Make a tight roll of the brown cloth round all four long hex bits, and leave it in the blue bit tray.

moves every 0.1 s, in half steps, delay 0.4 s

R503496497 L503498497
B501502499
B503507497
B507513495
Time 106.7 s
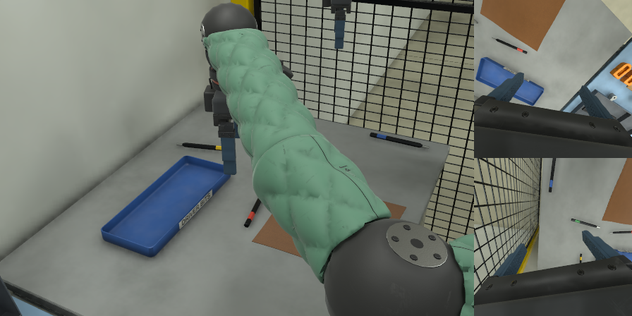C532 R558624581500600500485500401110e574529462 L491625449500600500485500401110e529586329

B511520492
B514526489
B517533487
B519538485
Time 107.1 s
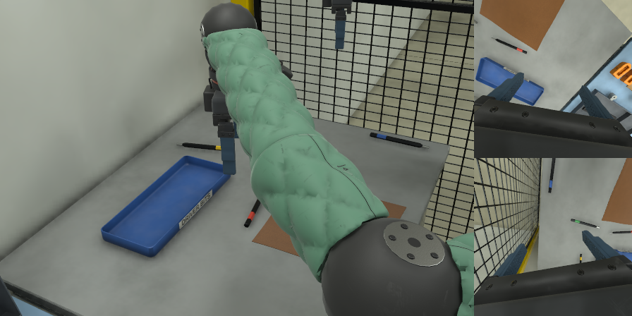C532 R558624581500600499484500401110e574529461 L490625449500600500484500401110e528586328

B522544482
B525548481
B527551480
B529554478
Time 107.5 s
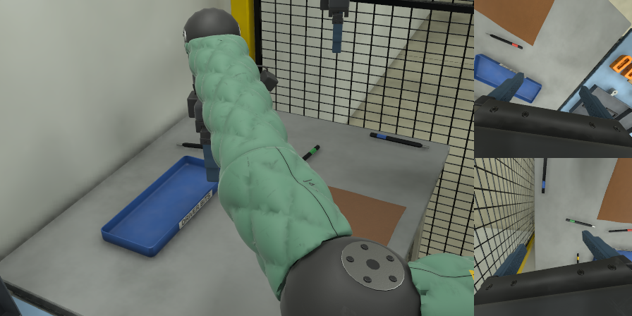C532 R555624573500600500481500402110e568529454 L483626444500600500481500402110e518586323

B529555477
B530558477
B530557478
B530556477
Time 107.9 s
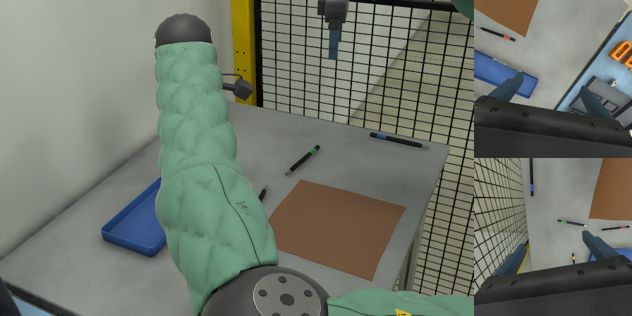C532 R552624562500600500475500403110e558529443 L473625437500600500475500403110e501586315

B528554478
L503496500 B528553479
B526550480
B524546481
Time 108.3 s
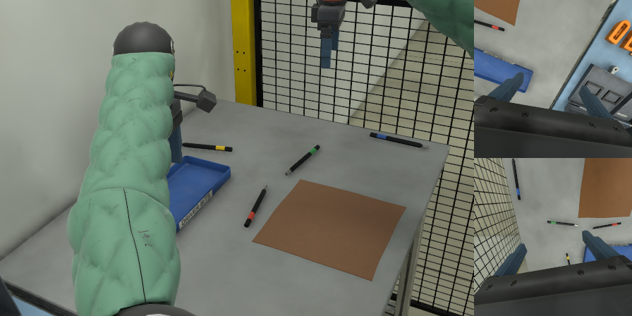C532 R547624549500600500469500405110e545529430 L459625430500600500469500405110e479586306

B521540484
B519536486
B516530488
B512524490
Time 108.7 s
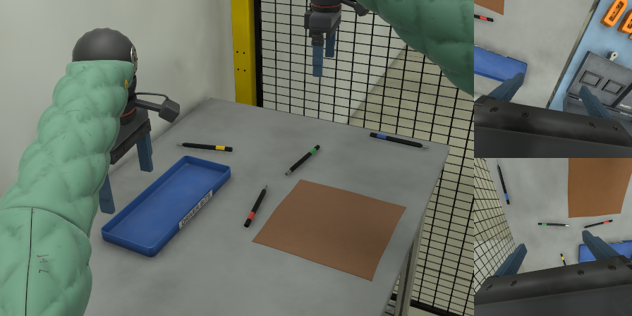C532 R542624538500600500463500407110e532529419 L446625424500600500463500407110e459586300

B508516493
B505510496
hold
hold
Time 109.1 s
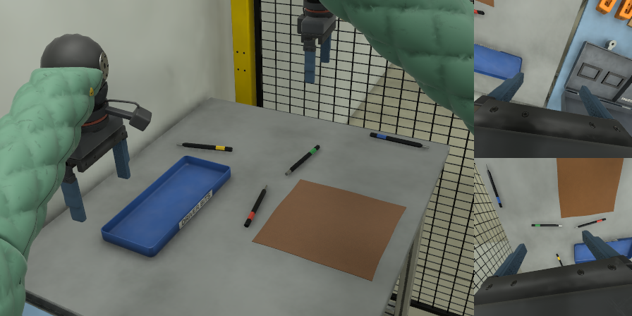C532 R537624531500600500459500409110e523529412 L438625420500600500459500409110e444586296

hold
hold
hold
hold
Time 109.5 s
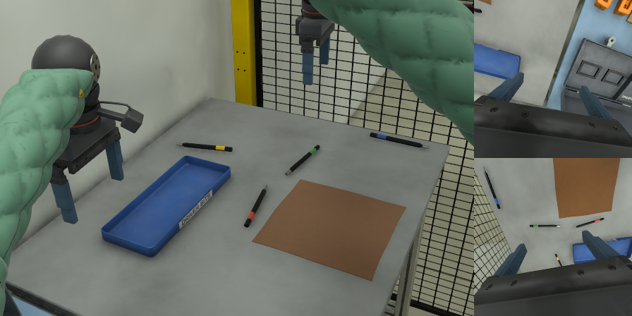C532 R536624529500600500458500409110e520529410 L436625420500600500458500409110e439586294

hold
hold
hold
R479514510500498500460
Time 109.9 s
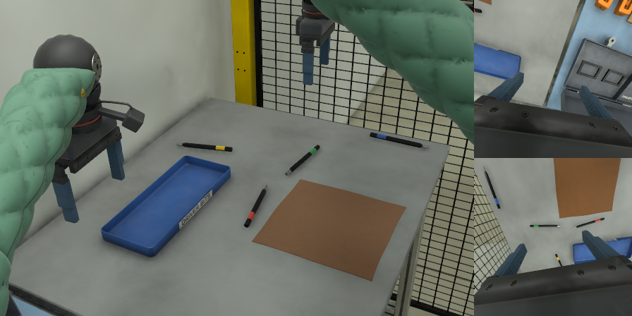C532 R537624529500600500458500409110e520529410 L436625420500600500458500409110e439586295

R453534522500496500460
R433550533500496500460e469554542
R427554539500496500460e473556547 L499500497
R426556541502494501468e471560548
R426556538502494501500e470566547
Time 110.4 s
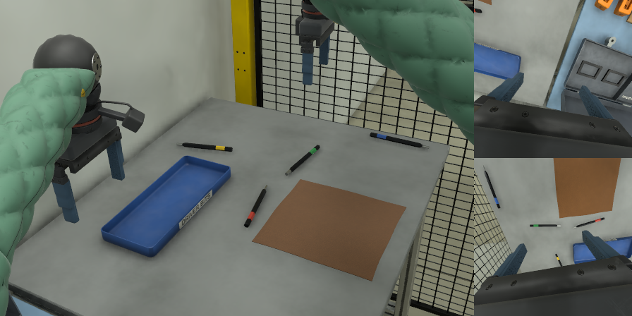C532 R534626531500600500459500409104e518532412 L436625420500600500458500409110e440586295

R426552538502496501500e473566549
R426554538502496501500
R425554540502494501500
R424556541501494503500
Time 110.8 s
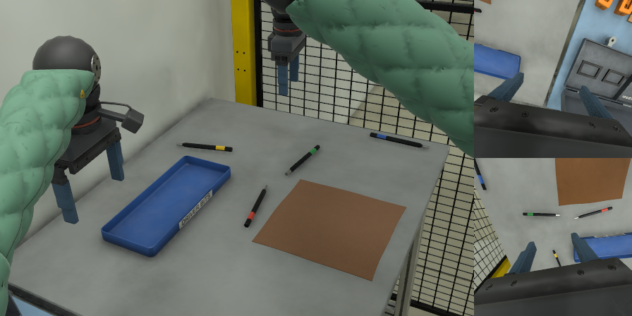C532 R520637539501600499462500407070e514540419 L436626420500600500458500409110e439586294

R424556541501494503500e484578559
R425556540502494501500e487580558
R426554538502496501500e488584556
R426554538502496501500e490590560
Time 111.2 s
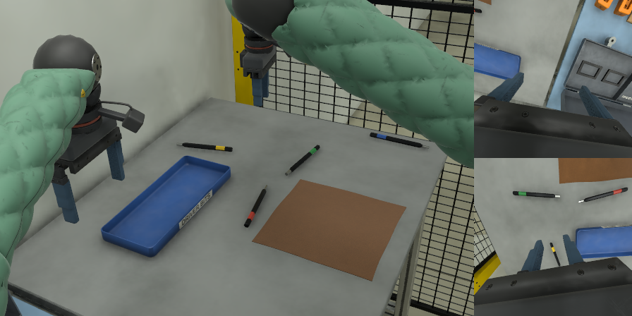C532 R502651548501600500466500406039e509555430 L436625420500600500458500409110e439586294

R427552539502494501500e495592563
R427552539502494501500
R432548535501496503500
R447540528501496503500
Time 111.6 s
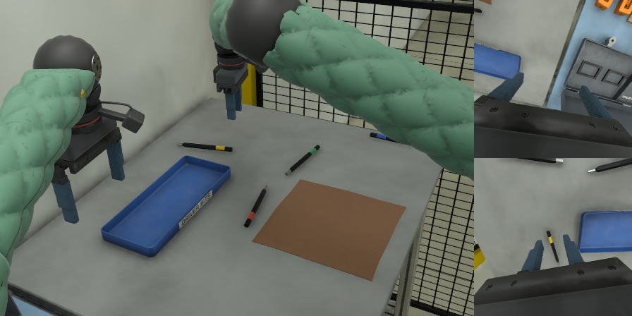C532 R486664557501600499469499405039e507568440 L436625420500600500458500409110e439586294

R469520516
R489502502
hold
hold
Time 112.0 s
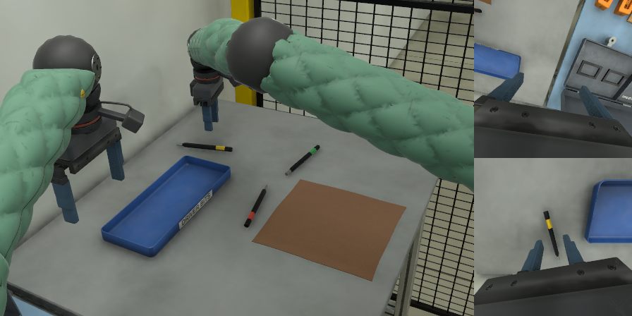C532 R472674565501600499473499404039e507580448 L436626420500600500458500409110e439586294

R501496498
hold
R503502499500500500488
R504516498
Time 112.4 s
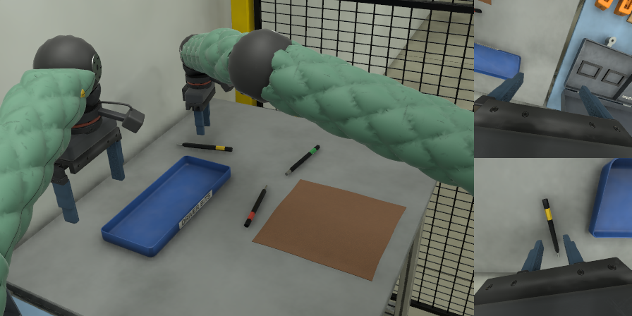C532 R468677567500600500474500404039e507584451 L436625420500600500458500409110e439586294

R505534496
R505544496502502501500
R505544496
R503526495
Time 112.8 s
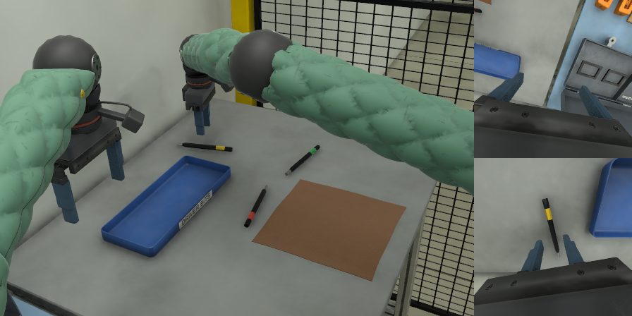C532 R468678567500600500474500404029e507585451 L436626420500600500458500409110e439586294

hold
hold
hold
hold
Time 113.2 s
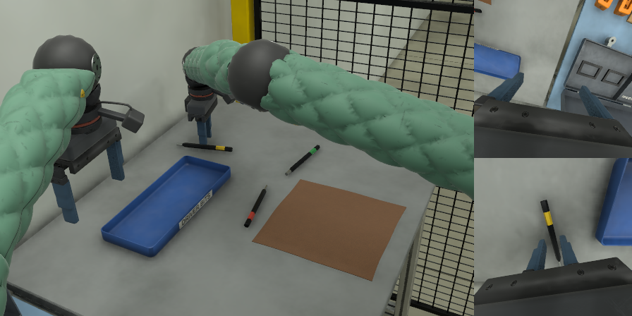C532 R469687567500600500473500404027e507590452 L436625420500600500458500409110e439586294

hold
R501494498
R500492496
hold
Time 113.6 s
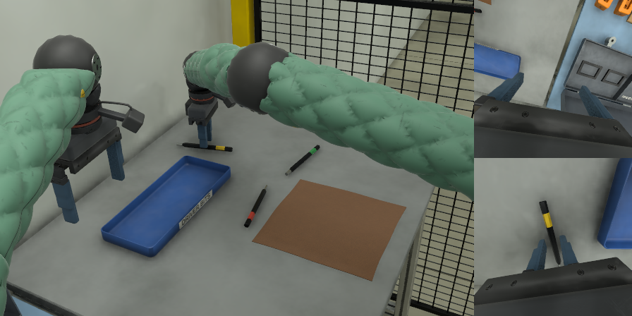C532 R469688567499600500473500404027e506590451 L436625420500600500458500409110e439586294

hold
hold
hold
hold
R502500497
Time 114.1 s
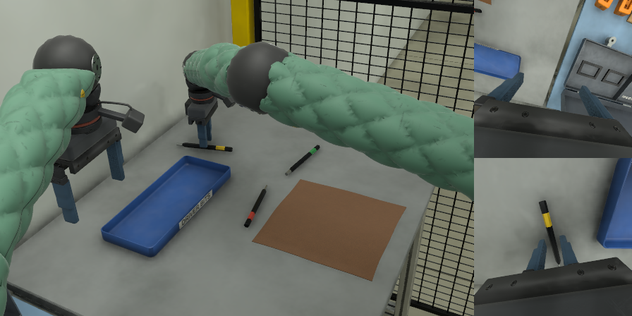C532 R469688567499600500473500404027e506590451 L436625420500600500458500409110e439586294

R502504497e506530520
R502506497e508528521
R501504498
R499504497
R500504496
R500504496
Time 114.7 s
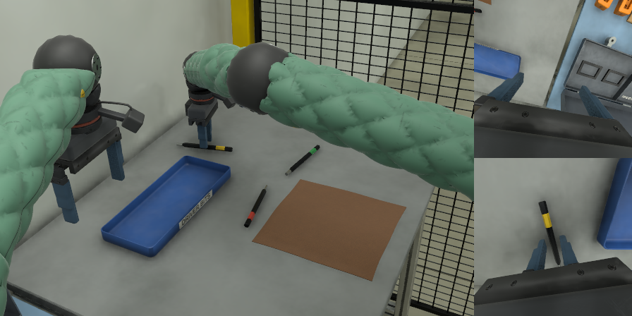C532 R469689567500600500473500404027e507590452 L436625420500600500458500409110e439586294

R502506497
R502506497
R502504497
R501504498
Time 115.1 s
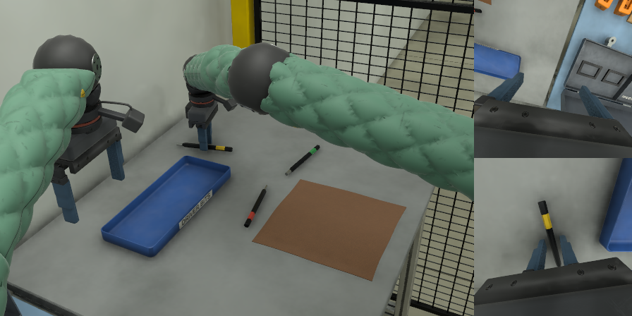C532 R469691567500600500473500404027e507591452 L436625420500600500458500409110e439586294

R502496497
hold
hold
hold
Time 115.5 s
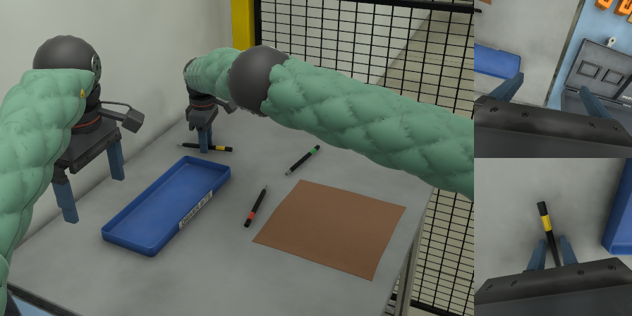C532 R469692567500600500473500404027e507592452 L436625420500600500458500409110e439586294

hold
hold
R497494501500500500482
R496494502
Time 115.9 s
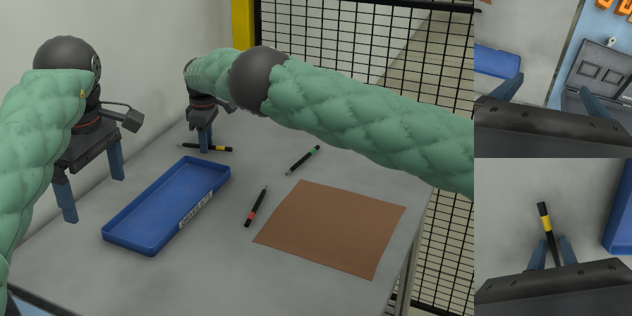C532 R469692567500600500473500404027e507592452 L436625420500600500458500409110e439586294

R497494501
hold
hold
hold
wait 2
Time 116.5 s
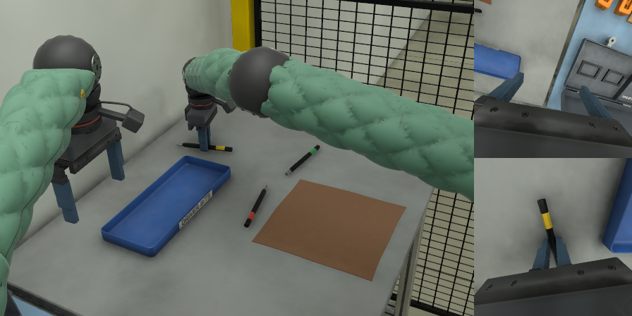C532 R468692567500600500473500404012e507592453 L436625420500600500458500409110e439586294

hold
R501470498
R502444497
R508426488501498498500
R517426478501494498500
R528442463500484500500
